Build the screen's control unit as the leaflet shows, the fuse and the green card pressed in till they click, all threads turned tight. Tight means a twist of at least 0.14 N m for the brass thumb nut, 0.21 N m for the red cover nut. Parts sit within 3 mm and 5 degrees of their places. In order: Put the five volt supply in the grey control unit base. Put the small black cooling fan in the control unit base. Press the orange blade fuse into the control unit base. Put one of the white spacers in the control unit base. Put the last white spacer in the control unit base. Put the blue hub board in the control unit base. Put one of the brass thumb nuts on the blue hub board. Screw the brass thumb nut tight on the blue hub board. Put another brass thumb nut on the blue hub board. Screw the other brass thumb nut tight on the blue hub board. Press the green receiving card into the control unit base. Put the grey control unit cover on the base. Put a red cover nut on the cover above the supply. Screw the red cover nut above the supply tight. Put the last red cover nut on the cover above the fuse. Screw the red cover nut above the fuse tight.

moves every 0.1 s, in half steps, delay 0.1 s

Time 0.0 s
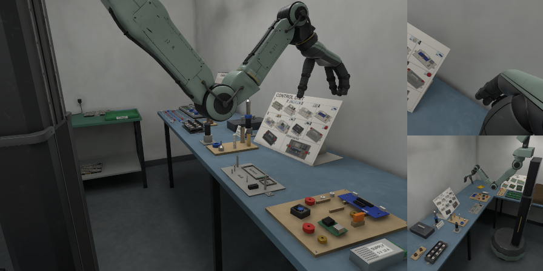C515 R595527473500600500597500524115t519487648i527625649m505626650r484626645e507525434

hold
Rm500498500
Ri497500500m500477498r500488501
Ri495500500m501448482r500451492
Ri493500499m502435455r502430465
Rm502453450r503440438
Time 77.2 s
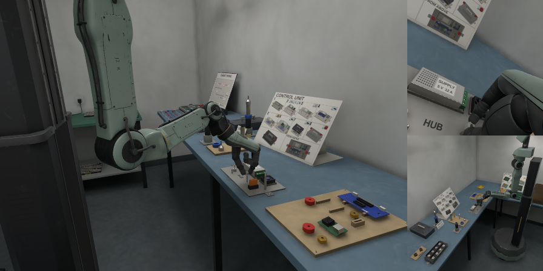C515 R536597477505600501600495505000t520543648i522569650m508554576r486551568e447546406

R500500500
R500504500
R500506500
R499508498
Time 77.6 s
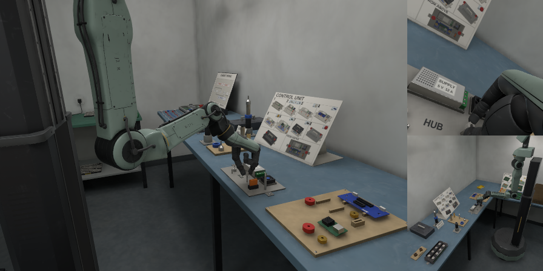C515 R536598477505600500600495505000t520543648i522569650m508554576r486551568e447546406

R499510498
R500512500
R500510500
R500510500
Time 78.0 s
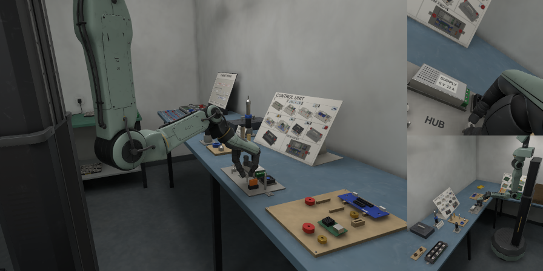C515 R536600477505600500600495505000t520543648i522569650m508554576r486551568e447546406

R500512500
R500512500
R500510500
R500510500
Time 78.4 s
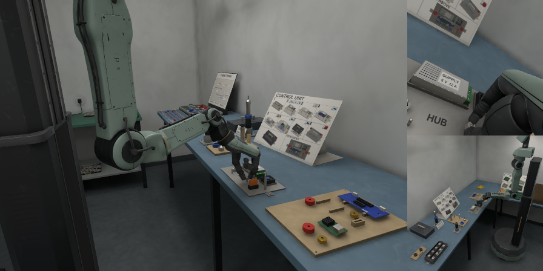C515 R536602477505600500600495505000t520543648i522569650m508554576r486551568e447546406

R500512500
R500510500
hold
R500502500t503513496
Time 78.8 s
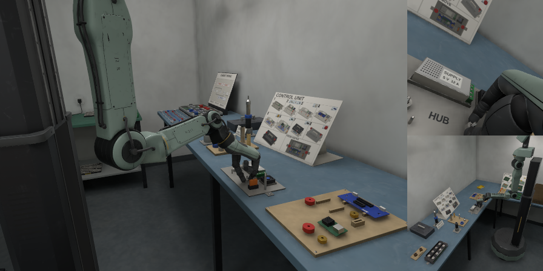C515 R536604477505600501600495505000t519543648i522569650m508554576r486551568e447546406

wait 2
Rt502509497i501491497
Rt500503499i500497499
Rt500499500i500501500
hold
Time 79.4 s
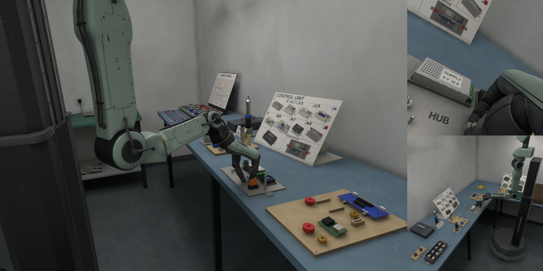C515 R536604477505600501600495505001t519542648i521570650m508554576r486551568e447546406

Rt500499500
Rt500498500i500500499
Rt500495500i499503499
Rt500491500i499507499m500500502r500499504
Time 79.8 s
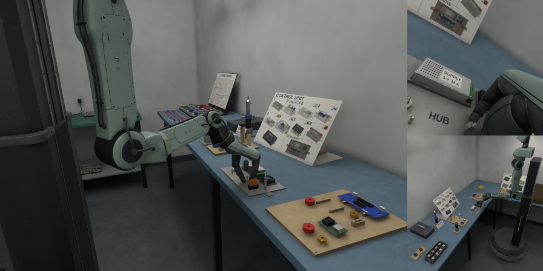C515 R536604477505600501600495505003t519541648i521572650m508554576r486551568e447546406

Rt500491501i499507500m500498508r500499506
Rt500491501i499503501m500499505r500499506
Rm499499508r500499506
Rt500494501m499500506r500499506
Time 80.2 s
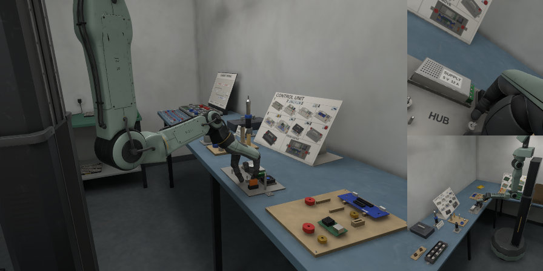C515 R536604477505600501600495505012t519535648i520579650m508553582r486550574e447546406

R499496498m500500506r500499505
R498480494
R499460492t500501500m500500502
R499450490t500504500
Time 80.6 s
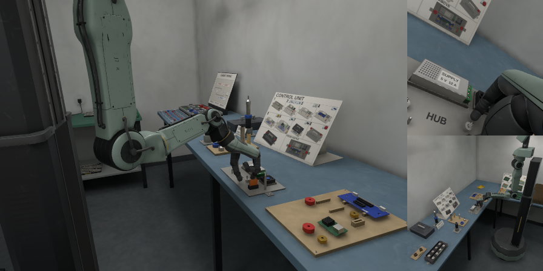C515 R536601476505600500600495505016t519530649i520578651m508552588r486549579e446546406

R499452490
R498472494t500503500m500500501
hold
R501500502
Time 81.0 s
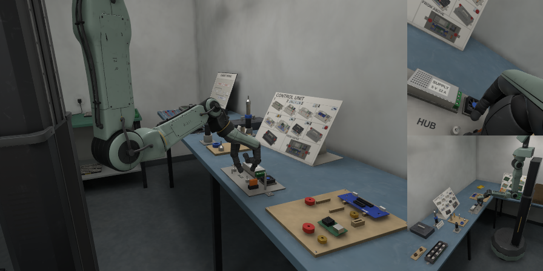C515 R536593475505600501600495505011t519534649i520578651m508552590r486549580e445546405

hold
R500500500
Rt500501500
R505488496t500497500i500503500
R512470492t500494500i499506500
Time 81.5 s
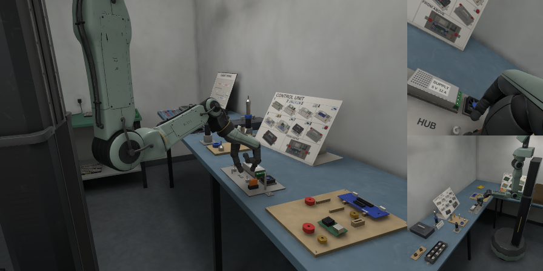C515 R536593475505600500600495505011t519535649i520578651m508552590r486549580e446546405

R533464480500498500500t500491500i499509500
R558472461501494502500t500492500i499508500
R577480448501492502500
R584488443498492501500
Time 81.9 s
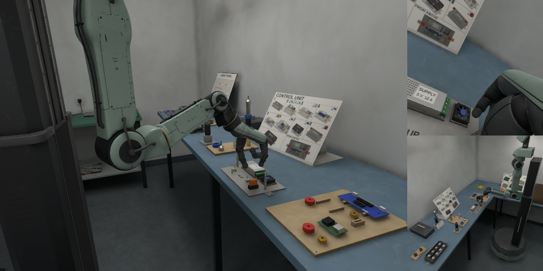C515 R543587470504600501600496508023t519527649i520586651m508552590r486549580e447546407

R586494443498492501500
R586498443498492501500
R586498443500494500500
R586498443500494500500
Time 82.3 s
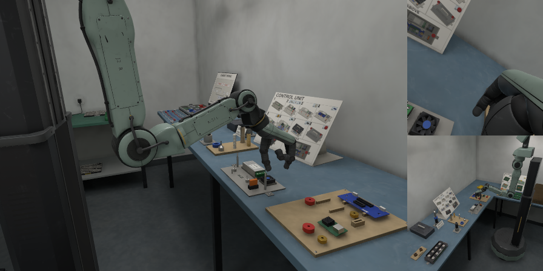C515 R562585458502600501599498514026t519525649i519588651m508552590r486549580e455546412

R585498441499492498500
R585498441497492499500
R586498443498492501500
R587498445500492500500
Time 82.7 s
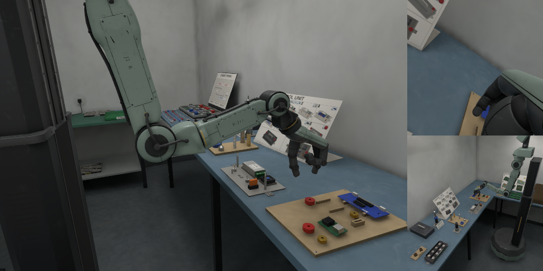C515 R580585445501600501598498520026t519525649i519588651m508552590r486549580e469545414

R586498443500492500500
R584498442498494501500
R582500444497494499500
R579504447499492498500
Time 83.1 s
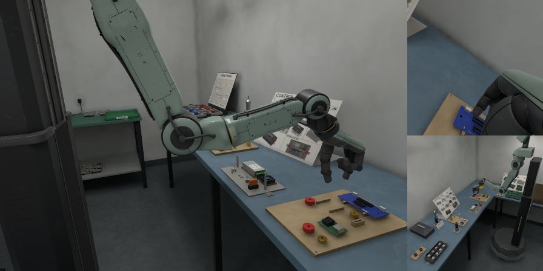C515 R599585432500600500597500526026t519525649i519588651m508552590r486549580e487539412

R562510460500494500500
R541516473
R521516487499500498500
hold
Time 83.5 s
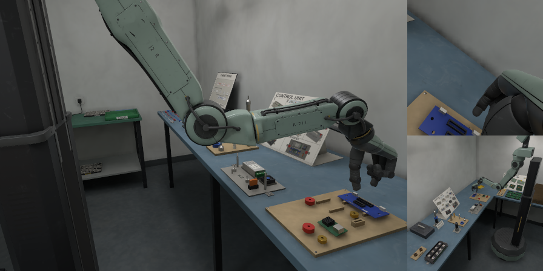C515 R613587422499600500595501530026t519525649i519588651m508552590r486549580e500533409

hold
hold
R499504503
R499520504
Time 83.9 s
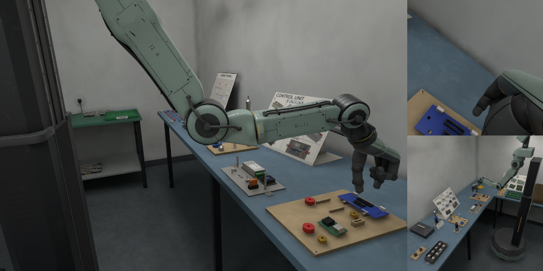C515 R614588422500600500595500530026t519525649i519588651m508552590r486549580e501533409

R497538510500498500500
R497544510
R497542510
R498536507
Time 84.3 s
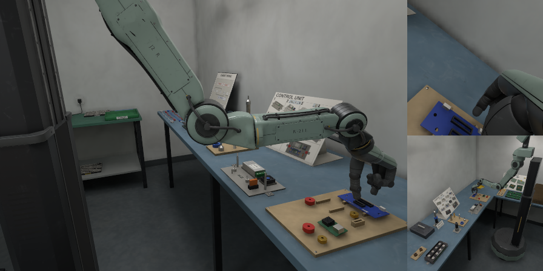C515 R614595423500600500595500531026t519525649i519588651m508552590r486549580e501533409

R498530505
R499516503
hold
hold
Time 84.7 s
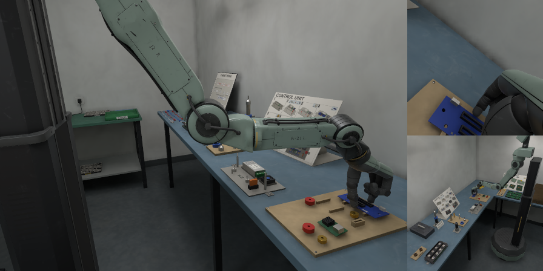C515 R613601425500600500595500531027t519524649i519588651m508552590r486549580e501533410

Ri500500499
Rt500504500i500495500
Rt500507500i500493500
Ri500495500
Rt500506500i501493500
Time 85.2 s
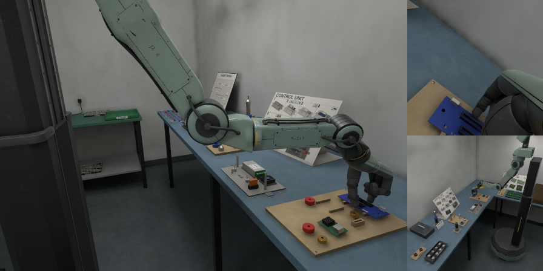C515 R613601425500600500595500531021t519528649i520584651m508552590r486549580e501533410

Rt500505500i501492500
Rt500500499
Rt501505499i501494499
Rt501513497i502488496m500500497r500500498
R498504501t502520495i503482494m500499496r500500496
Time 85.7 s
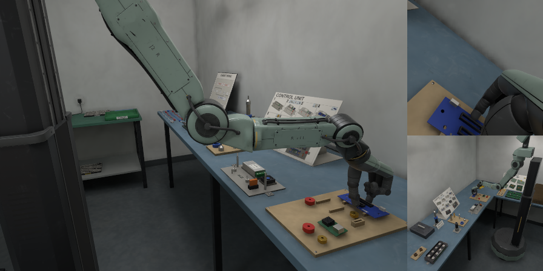C515 R613601425500600500595499531018t519529649i520580651m508552590r486549580e501533410

Rt502522494i503479493
Rm500500496r500500497
Rm500500496r500500497
Rm500500496r500500497
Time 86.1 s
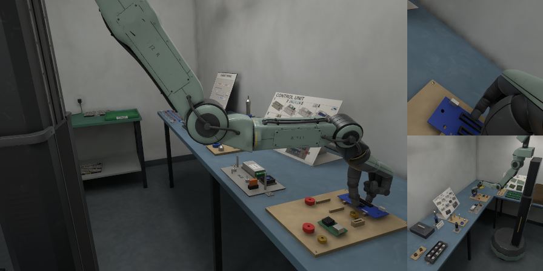C515 R613601425500600500595500531017t519530649i520580651m508552585r487549575e501533410

Rm500500496r500501497
Rm500500496r500501497
R500500500
R500488500m500501497r500501497
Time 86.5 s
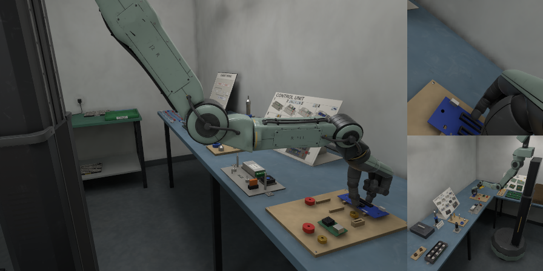C515 R613601425500600500595500531017t519530649i520580651m508552579r486550571e501533410

R499472503
R485466512
R468470524m500501498r500501498
R447476542
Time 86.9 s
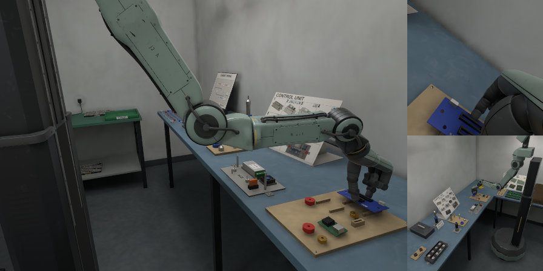C515 R612596426500600500595500531018t520530649i520580651m508553577r486551569e499534410

R431480558
R421486565
R419488566
R417488567
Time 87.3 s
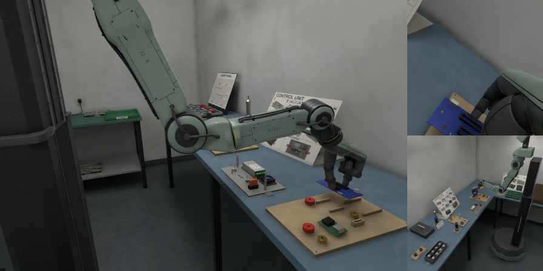C515 R596591439501600500595499531018t520530649i520580651m508554576r486552567e481541414

R417488567
R417490567
R418490569
R418488569
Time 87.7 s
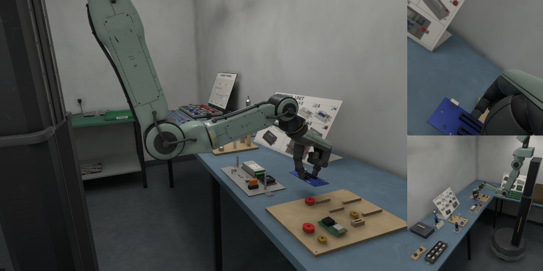C515 R580589452501600500595499531018t520530649i520580651m508554576r486552567e470544415

R417488567
R417488567
R418488569
R420490568
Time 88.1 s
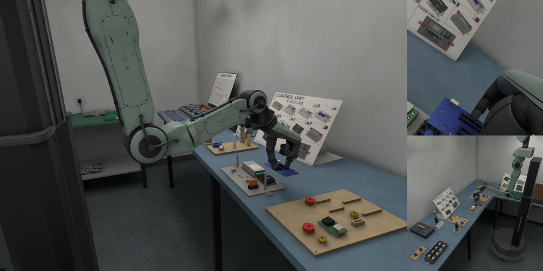C515 R562586466501600500595499531018t520530649i520580651m508554576r486552567e459546414

R419492566
R419498566
R420508563
R432532555
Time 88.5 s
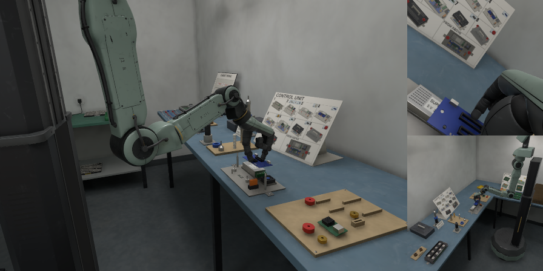C515 R542584483501600500595499531018t520530649i520580651m508554576r486552567e452546412

R447554544
R472558522
R492546507
R500526500
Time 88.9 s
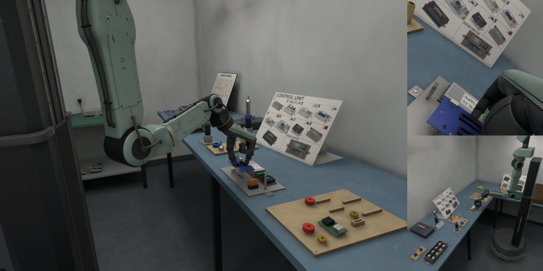C515 R532595490500600499595500531018t520530649i520580651m508554576r486552567e451546410

hold
hold
hold
R500502500
R502504499501498497500
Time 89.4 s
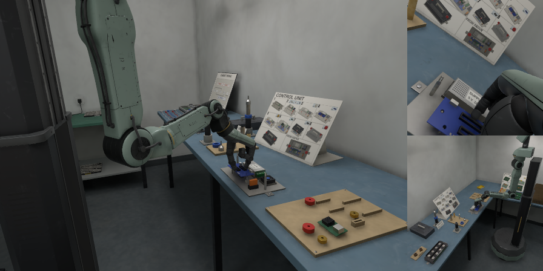C515 R532597490500600500595500531018t520530649i520580651m508554576r486552567e450546410

R502506499
R502508499
R500510500
R500512500
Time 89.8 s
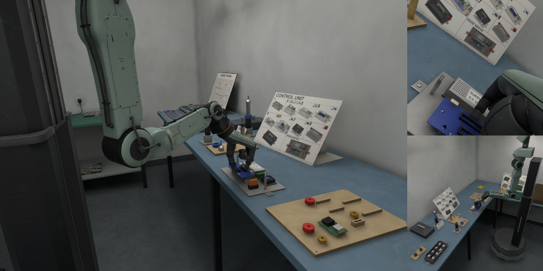C515 R533599490501600500595499532018t520530649i520580651m508554576r486552567e450546410

R500512500
R500510500
R500506500
hold
